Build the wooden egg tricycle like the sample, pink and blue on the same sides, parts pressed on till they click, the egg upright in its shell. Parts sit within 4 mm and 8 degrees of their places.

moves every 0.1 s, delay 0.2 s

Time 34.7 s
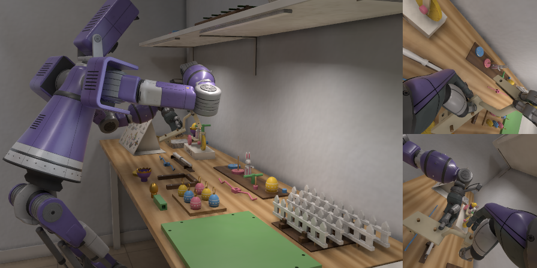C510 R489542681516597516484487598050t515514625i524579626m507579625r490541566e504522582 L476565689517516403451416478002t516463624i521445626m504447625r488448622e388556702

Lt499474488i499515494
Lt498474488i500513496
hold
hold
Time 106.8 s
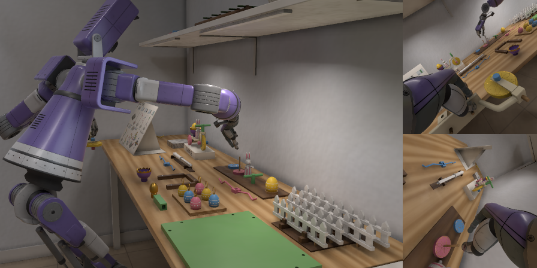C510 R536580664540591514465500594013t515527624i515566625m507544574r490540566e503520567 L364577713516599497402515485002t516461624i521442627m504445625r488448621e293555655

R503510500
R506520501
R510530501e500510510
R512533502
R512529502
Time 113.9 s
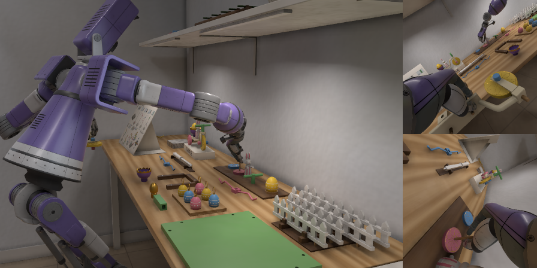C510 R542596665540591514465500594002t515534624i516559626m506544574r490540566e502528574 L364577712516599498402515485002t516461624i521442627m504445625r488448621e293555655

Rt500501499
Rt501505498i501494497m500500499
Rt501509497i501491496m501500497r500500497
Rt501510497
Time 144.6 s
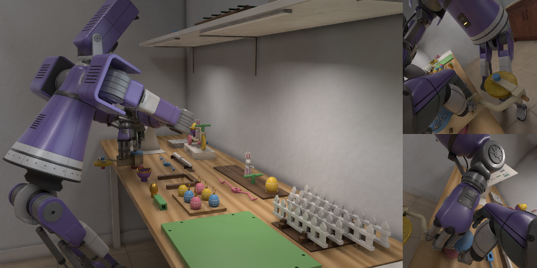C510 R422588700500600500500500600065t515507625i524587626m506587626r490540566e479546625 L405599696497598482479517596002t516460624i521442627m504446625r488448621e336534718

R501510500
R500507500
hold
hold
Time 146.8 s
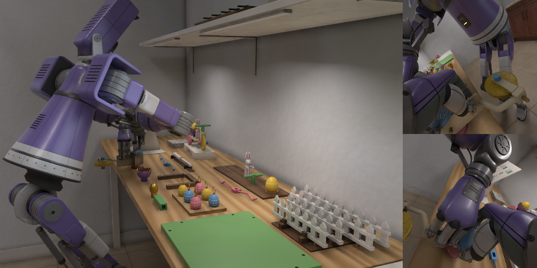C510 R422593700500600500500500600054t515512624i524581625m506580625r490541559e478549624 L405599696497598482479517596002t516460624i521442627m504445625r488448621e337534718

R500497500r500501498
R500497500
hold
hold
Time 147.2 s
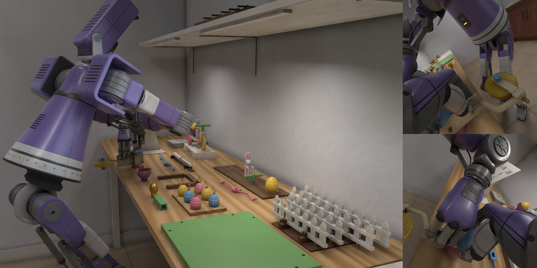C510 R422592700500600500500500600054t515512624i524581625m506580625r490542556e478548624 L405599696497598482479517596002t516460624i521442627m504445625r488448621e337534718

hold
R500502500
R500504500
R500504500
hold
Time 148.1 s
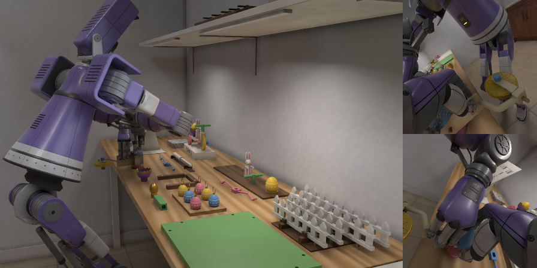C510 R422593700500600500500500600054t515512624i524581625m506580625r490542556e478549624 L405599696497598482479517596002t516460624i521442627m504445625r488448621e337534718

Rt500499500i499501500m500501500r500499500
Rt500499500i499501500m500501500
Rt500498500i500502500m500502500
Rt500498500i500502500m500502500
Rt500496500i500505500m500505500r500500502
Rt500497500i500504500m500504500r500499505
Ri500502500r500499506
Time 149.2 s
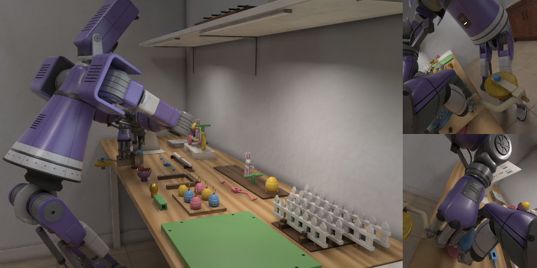C510 R422593700500600500500500600066t515506624i524587625m506587625r490541563e478549624 L405599696497598482479517596002t516460624i521442627m504445625r488448621e337534718

hold
R500489499t500501500
R501478496
R506475480e515487492
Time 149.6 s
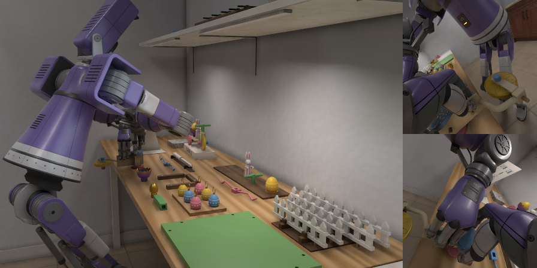C510 R422593700500600500500500600066t515506624i524587625m506587625r490540566e478549624 L405599696497598482479517596002t516460624i521442627m504445625r488448621e337534718

R512479463
R519486452500500500500
R525490450501500500500 L500498499
R536493455503501500500e530493445 L500488500
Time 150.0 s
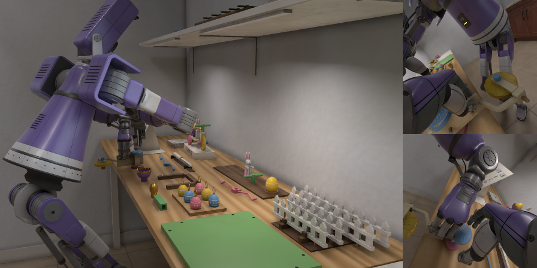C510 R425584692500600500500500600065t515507624i524587625m506587625r490540566e484545620 L405599697497598482479517596002t516460624i521442627m504445625r488448621e337534718

R546495464504502500500e529488437 L500476500
R553498473505502499500e524485434 L502464499499498502500
R556499477506502499500e517484432 L505460498499495505500
R556500478507502500500e511482432 L508470497498491509500
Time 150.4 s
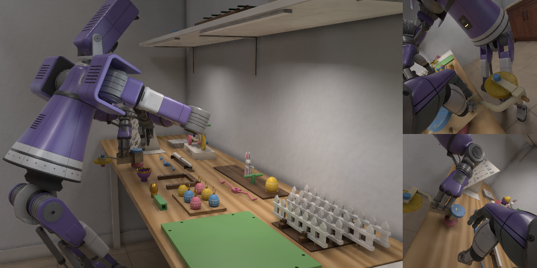C510 R438581675500600505501495600065t515507624i524587625m506587625r490540566e495542599 L404594696497598482479517596002t516460624i521442627m504445625r488448621e336533718

R556500477507503500500e505479432 L511483496497487512500
R554500473508503499500e498478433 L512492495496486513500
R552499469508503499500e492475434 L512494496497486513500
R548500463509503499500e486473436 L511495496497486514500
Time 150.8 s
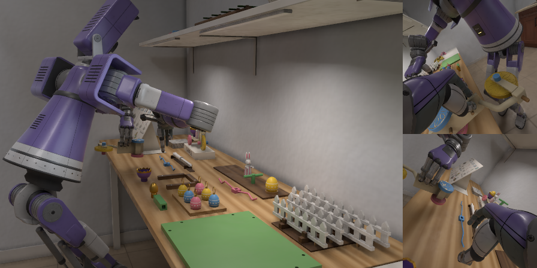C510 R461580666501599514504486599065t515507624i524587625m506587625r490540566e500535571 L407582695488597479466516593002t516460624i521442627m504445625r488448621e337529719

R545499460509503499500 L512493496497486513500
R540501455509503500500 L512494495497486513500
R537500452509504500500 L512493496497486513500
R533500452509504500500 L512494496497485514500
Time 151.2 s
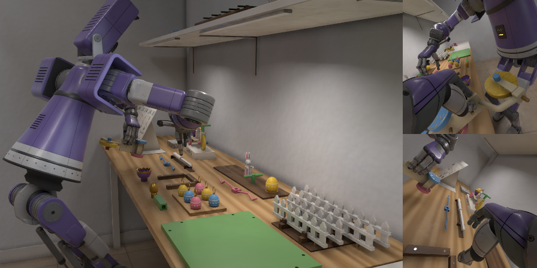C510 R481580652504596526508474596065t515507624i524587625m506587625r490540566e495524544 L411580693475592471446512583002t516460624i521442627m504445625r488448621e341529721

R527499456508503499500 L511494496497486513500
R520500465506501499500 L511494495497486513500
R513500474505501500500 L511494496497486513500
R507501487 L511494496497485513500
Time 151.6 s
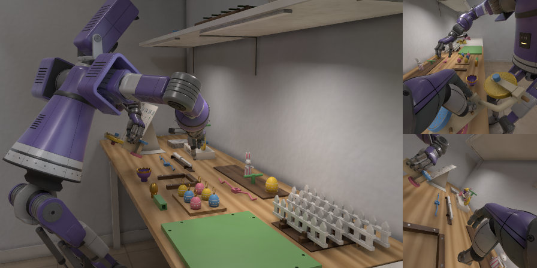C510 R495580633506592538512462592065t515507624i524587625m506587625r490540566e484511527 L416577691465585461429503570002t516460624i521442627m504445625r488448621e345529721

R502501496 L511495496497486513500e507495502
L511495496496486513500e508494502
L511496496497486513500
L510497496497486513500
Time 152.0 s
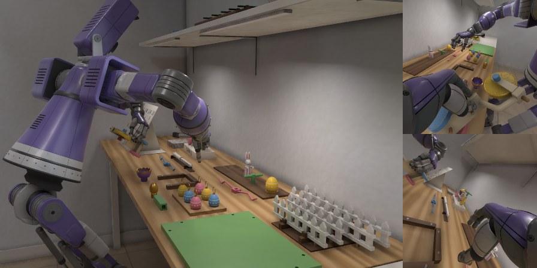C510 R499579626507591542513458590065t515507624i524587625m506587625r490540566e479510522 L420574689459576450417491554002t516460624i521442627m504445625r488448621e348528722

L510498496497486513500
L510500496497485514500
L510501496497485514500
L510502496497486513500
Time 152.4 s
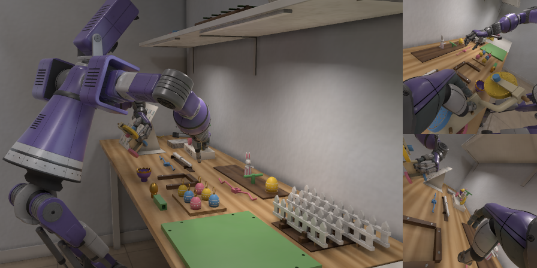C510 R499580626507591542513458590065t515507624i524587625m506587625r490540566e479510522 L424573686457565438411476538002t516460624i521442627m504445625r488448621e351527722

L510502496497486513500
L510504496497486513500
L510505496497486513500
L510506496497486513500
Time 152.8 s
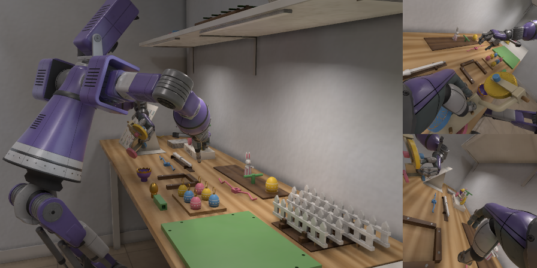C510 R499580626507591542513458590065t515507624i524587625m506587625r490540566e479510522 L429573684459554427411460521002t516460624i521442627m504445625r488448621e353527722

L509507496497486513500
L509508495497486513500
L509508495497486513500e506496501
L509508495497486513500e506496501
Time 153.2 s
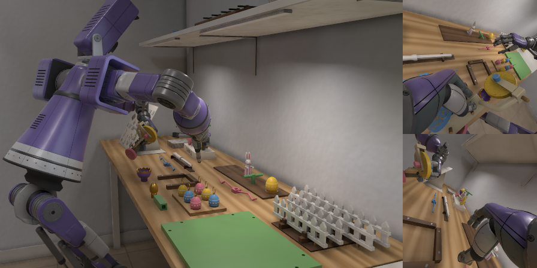C510 R499580626507591542513458590065t515507624i524587625m506587625r490540566e479510522 L433575682465543417417444505002t516460624i521442627m504445625r488448621e356527722

L509508496497486513500
L509508496497486513500
L509508495497486513500
L509507495497486513500
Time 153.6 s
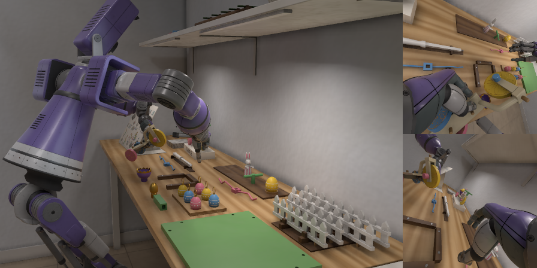C510 R499580626507591542513458590065t515507624i524587625m506587625r490540566e479510522 L437579680477532408431428491002t516460624i521442627m504445625r488448621e359527723

L508508495497486514500
L508509495497486513500
L508511495497486513500
L509515494497486513500
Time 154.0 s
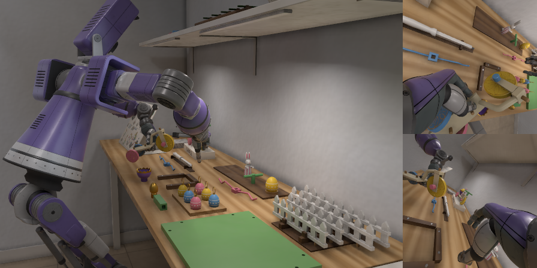C510 R499580626507591542513458590065t515507624i524587625m506587625r490540566e479510522 L442582678491525404449416483002t516460624i521442627m504445625r488448621e361527722

L509519495497486514500
L507525495498487512500
L506529496498489510500e511508496
L504528497499494506500
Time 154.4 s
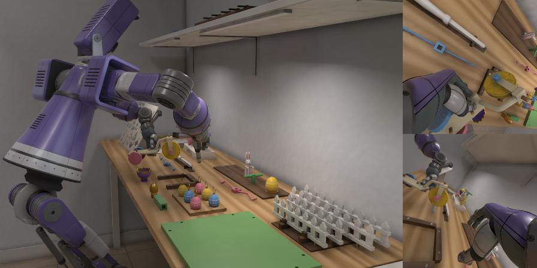C510 R499580626507591542513458590065t515507624i524587625m506587625r490540566e479510522 L445587675504521402467408479002t516460624i521442627m504445625r488448621e364528722

L502524499
L500515500
hold
hold
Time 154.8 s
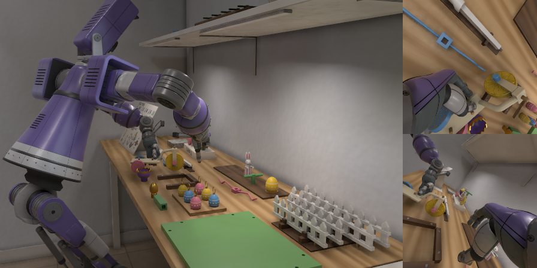C510 R499580626507591542513458590065t515507624i524587625m506587625r490540566e479510522 L447598674511520403479405478002t516460624i521442627m504445625r488448621e368532720

L500500500
hold
hold
L500502500499499500500
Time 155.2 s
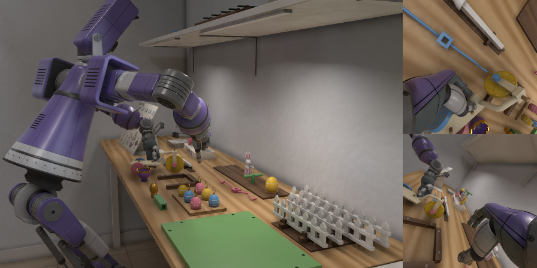C510 R499580626507591542513458590065t515507624i524587625m506587625r490540566e479510522 L447600674512520403478405478002t516460624i521442627m504445625r488448621e368533720

L500505500498499500500
L500506501
L500506501499500500500
L500504501499500500500
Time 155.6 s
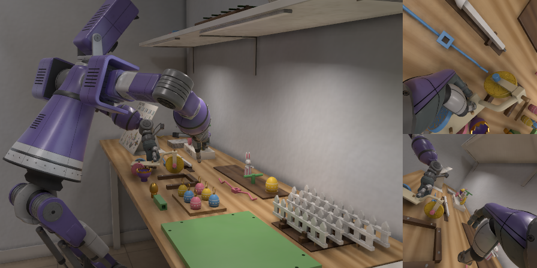C510 R499580626507591542513458590065t515507624i524587625m506587625r490540566e479510522 L447601674512519403479405478002t516460624i521442627m504445625r488448621e368534720

hold
L500500499
hold
Lt501481492i499511496m501506497r500502499
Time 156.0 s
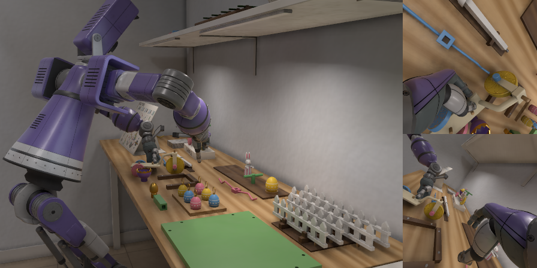C510 R499580626507591542513458590065t515507624i524587625m506587625r490540566e479510522 L447602675512518402479404480002t516460624i521442627m504445625r488448621e368536719

Lt500494498i500504499m500502499r500501500
Lt500501500i500499500m500499500r500499500
Lt499501500i500499500m500499500r500499500
Lt499502500i500498500m500498500r500498500
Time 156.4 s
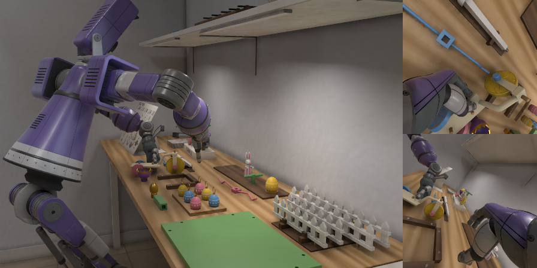C510 R499580626507591542513458590065t515507624i524587625m506587625r490540566e479510522 L447602675512518402479404480002t517461624i521441627m504445625r487448622e368536719

Lt499502500i500498500m500498500r500497500
Lt499506500i500494499m500495500r500493500
Lt499506500i500495498m500494499r500491500
Li500498498
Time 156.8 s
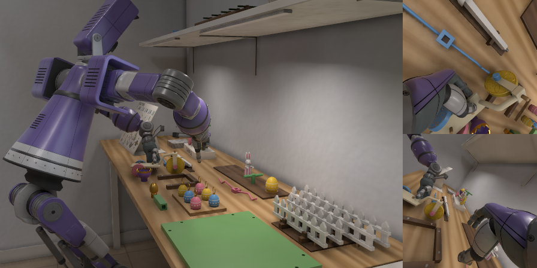C510 R499580626507591542513458590065t515507624i524587625m506587625r490540566e479510522 L447602675512518402479404480008t516463624i521439628m504442626r487445622e368536719

Li500501499m500498500
Li500502500
L500501501500499503500
L500500501501499507500
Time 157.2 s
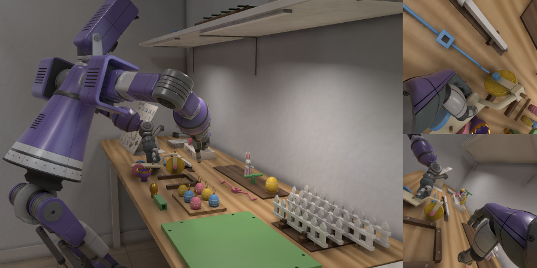C510 R499580626507591542513458590065t515507624i524587625m506587625r490540566e479510522 L447602674512518402479404480017t515469624i521436625m504438625r487437622e368536719

L500500500501498510500m500498501
L500500500501498511500
L500500500501497512500
L500499500501498512500
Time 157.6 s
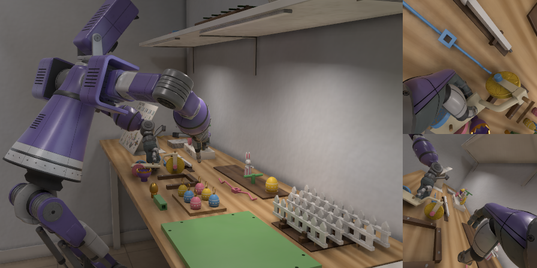C510 R499580626507591542513458590065t515507624i524587625m506587625r490540566e479510522 L447602675512520403487403478017t515469624i521437626m504437625r487436622e370534719

L500499500501499508500m500501500
hold
hold
L500500506t500503501i500497500m500497500r500497500
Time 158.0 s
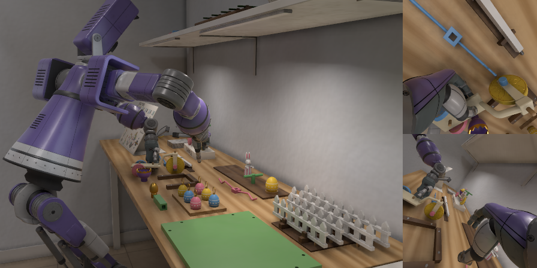C510 R499580626507591542513458590065t515507624i524587625m506587625r490540566e479510522 L447602675512523403502403477017t515469624i521437626m504436626r487436622e374532719

L500500513t500509501i500492500m500491500r500491500
L500500518t500514500i500487500m500486499r500488500
L499498519t500517500i500484500m500484500r500484500
L499491524t500518500i500483500m500482500r500484500e499493503
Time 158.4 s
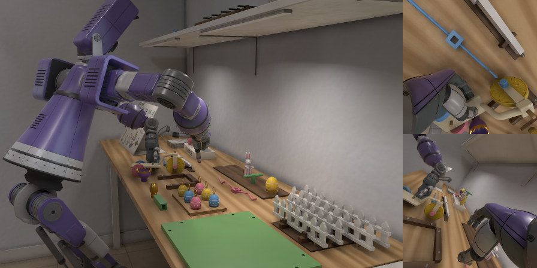C510 R499580626507591542513458590065t515507624i524587625m506587625r490540566e479510522 L447602678512523404503403477028t515475625i521431626m504431626r487430622e374532719

L499482527t500518500i500483500m500477500r500482500e497488504
L499465518500501499500t500514500i500487500m500478498r500486500e493480507
L498455505501503498500m500490499e489475507
L496464493503507494500m500499500e490480506
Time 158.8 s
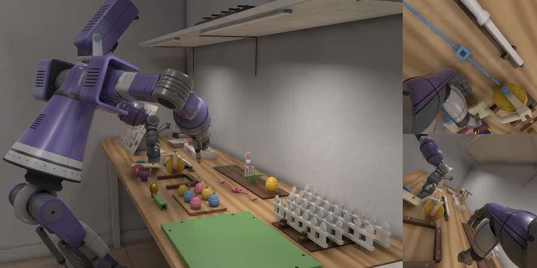C510 R499580626507591542513458590065t515507624i524587625m506587625r490540566e479510522 L447598686512524404503403477066t515494625i521412626m504413626r487412622e374529720

L494481485504512491500
L492495481505515490500
L493497481506515489500
L492499481506515488500
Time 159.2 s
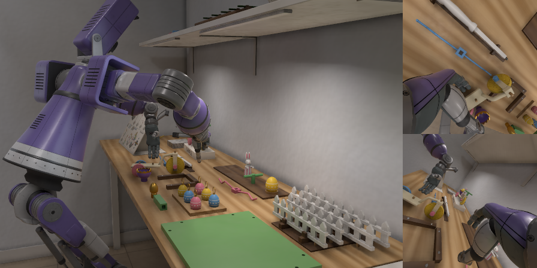C510 R499580626507591542513458590065t515507624i524587625m506587625r490540566e479510522 L445585684503527404491404473083t515502625i521405626m504404625r487404622e369521722

L492499480506515489500
L492499480506515489500
L492499480506515489500
L492499481506514489500
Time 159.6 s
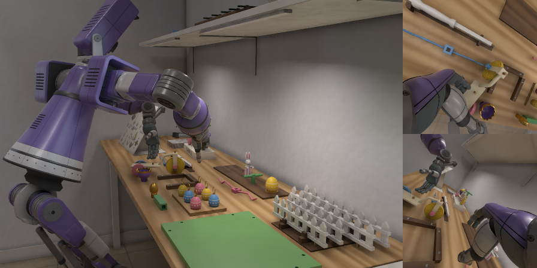C510 R499580626507591542513458590065t515507624i524587625m506587625r490540566e479510522 L441584677490535407472409469083t515502625i521405626m504404625r487404622e368521723

L492499480506515489500e499495501
L492499480506515489500e500494501
L492499480506515489500
L492499480506515489500
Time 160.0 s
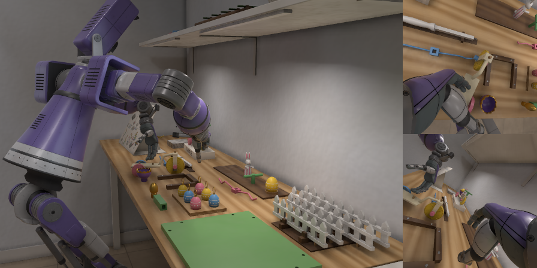C510 R499580626507591542513458590065t515507624i524587625m506587625r490540566e479510522 L437584668475547415449419470083t515502625i521405626m504404625r487404622e367519723

L492499481506514489500
L493498483506514490500
L495498484506514490500
L496499485505515489500
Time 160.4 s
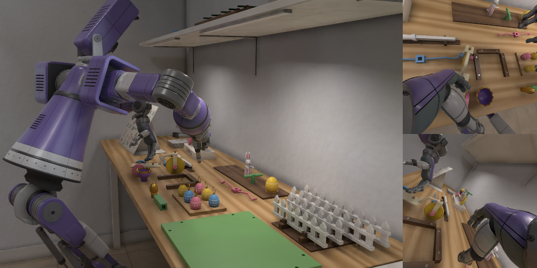C510 R499580626507591542513458590065t515507624i524587625m506587625r490540566e479510522 L434584662468558425433430475083t515502625i521405626m504404625r487404622e367518723

L496499485505515489500
L497499487506515489500
L499499488506514489500e507495499
L500499489506515489500
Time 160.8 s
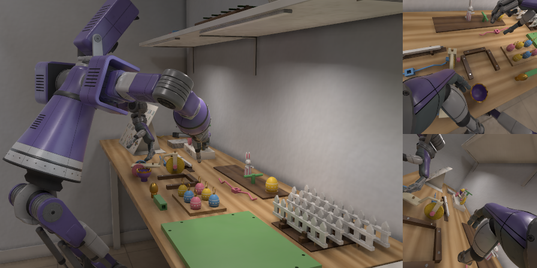C510 R499580626507591542513458590065t515507624i524587625m506587625r490540566e479510522 L432584656463569437419443485083t515502625i521405626m504404625r487404622e368518723

L501499490506515489500
L501499492506515489500
L502499493506514489500
L503499494506514489500
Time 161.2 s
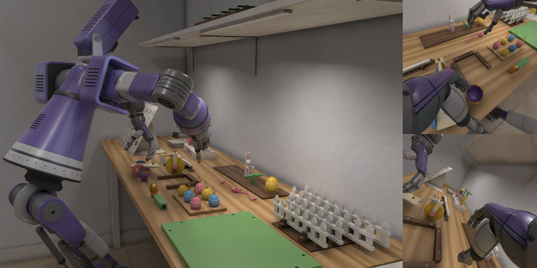C510 R499580626507591542513458590065t515507624i524587625m506587625r490540566e479510522 L432584651463581454409459501083t515502625i521405626m504404625r487404622e372516722

L504499494506515489500
L504499495506515489500
L504499495506514489500
L504500495506515489500
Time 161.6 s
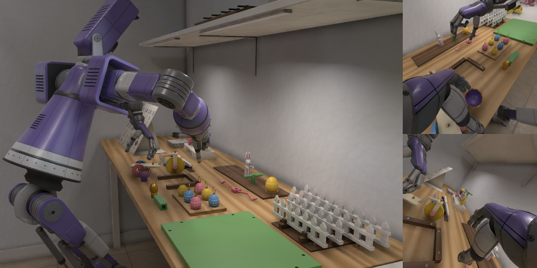C510 R499580626507591542513458590065t515507624i524587625m506587625r490540566e479510522 L433584650468589466405472515083t515502625i521405626m504404625r487404622e374516722

L504500495506515489500e506496499
L504499495506515489500
L503499495506514489500
L503500495506514489500
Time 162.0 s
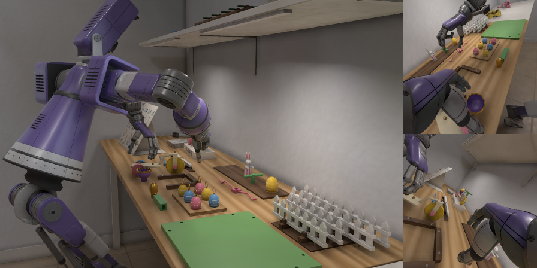C510 R499580626507591542513458590065t515507624i524587625m506587625r490540566e479510522 L435584648477595480407484533083t515502625i521405626m504404625r487404622e376516722

L503500496506515489500
L503500496506514490500
L503500496505513491500
L502500497504510493500
